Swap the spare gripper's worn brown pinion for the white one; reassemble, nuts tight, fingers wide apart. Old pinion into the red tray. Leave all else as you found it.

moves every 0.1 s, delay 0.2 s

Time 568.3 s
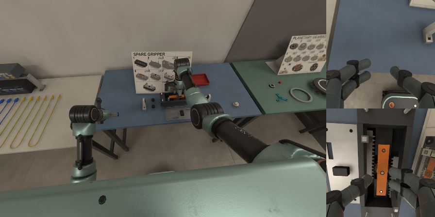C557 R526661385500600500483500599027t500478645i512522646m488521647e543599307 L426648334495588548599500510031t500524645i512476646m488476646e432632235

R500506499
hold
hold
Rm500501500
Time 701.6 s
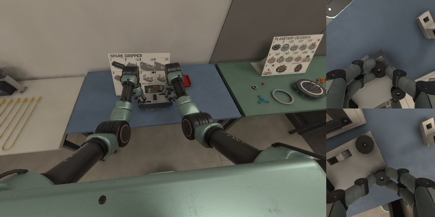C557 R513661376500600500593500463015t500484644i512516646m488515646e534605298 L461661370500600500422500563014t500516645i512484646m488484646e457606290

R501498499500545500500 L500498498501546500500
R500498498500524500500 L500498498500524500500
R500498498
hold
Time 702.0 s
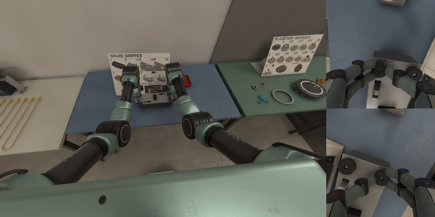C557 R513661376500600499545500411015t500484644i512516646m488515646e534605299 L462661371501600500484500599014t500516645i512484646m488485646e457605290

hold
R500497498501497500500t500513495i500488496m500490497 L499497498501497500500t500487494i500511496m500511496
R500495498501490500500t500501500i500499500m500499500 L499495498501490500500t500499500i500501500m500501500
R499493498500471500500t500499500i500501500m500501500 L499492498500471500500t500501500i500499500m500499500
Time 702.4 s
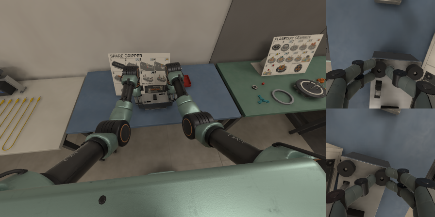C557 R513661376500600500543500410015t500484644i512516646m488515646e535605299 L462661371501600500485500599014t500516645i512484646m488484646e457605290

R499491498500453500500t500498500i500502500m500502500 L499490498500453500500t500502500i500497500m500497500
R499491498501445500500t500498499i500502499m500503499 L499492498500445500500t500502499i500497499m500497499
R500496497500443500500i500503500 L500497497500443500500t500503500i500497500
R501500498500442500500t500498500i500503500m500503500 L500499498500442500500t500503500m500497500
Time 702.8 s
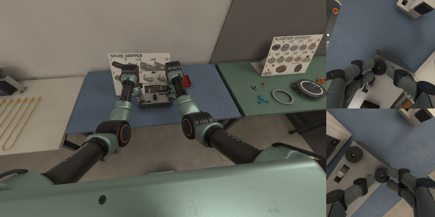C557 R513658376500600500581500442019t500482645i512518647m488517646e534605299 L461659371501600501439500580019t500518645i512482646m488482646e457605290

R501500499500443500500t500498501m500502501 L500499499500443500500i500498501
R501499498500443500500t500498501m500502501 L500499498500443500500t500502501
R500498497500444500500i500501500 L500499497500444500500m500499501
R500499497500443500500t500499500 L500499497500443499500
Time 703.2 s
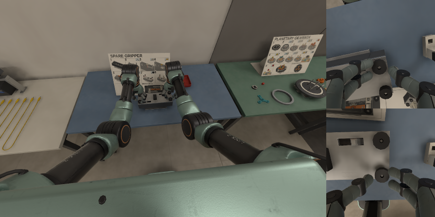C557 R513659376500600500597500523024t500479645i512521646m488520646e534605299 L461659370500600501400500506025t500521645i512480646m488479646e457606290

R501499498500443500500 L500499498500443499500
R501499499500442500500 L500499498500442500500
R502499499501442500500 L501499498500442500500
R502498499501443500500 L501499498500443499500
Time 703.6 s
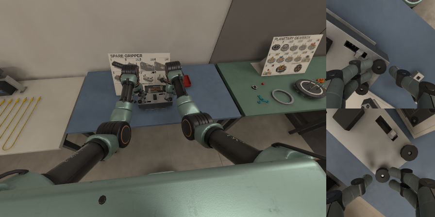C557 R513658375500600500546500589026t500478645i512521647m488521646e534605299 L461659370500600501430501429027t500522646i512479647m488478647e457606290

R501498498500443500500 L501499498500443499500
R501499499500443500500 L501499499500443500500
R501499499500443500500 L501499499500443500500
R501499499500442500500 L501499499500442500500
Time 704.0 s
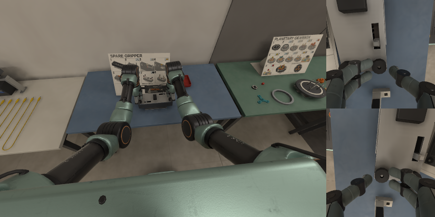C557 R514658375500600500464500593026t500478645i512521647m488521646e534606298 L462659370500600501508501400026t500522646i512479647m488478647e457606290

R500499500500443500500 L501499499500443500500
R500499500500442500500 L501498500500442500500
R500498500500444500500 L501498500500444499500
R500499499500443500500 L500499500500443499500
